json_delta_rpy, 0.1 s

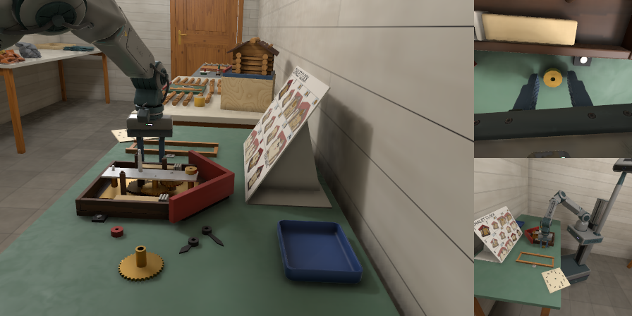R 597 207 843, 0 1 -100, -96 29 0, 39. Base. Camera 414 -680 1186, 41 84 -35, 91 -42 5

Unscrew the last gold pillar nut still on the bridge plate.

{"arm": {"position": {"x": 1.9, "y": -5.6, "z": 15.1}, "rotation": {"roll": -0.2, "pitch": 0.5, "yaw": -7.5}}}
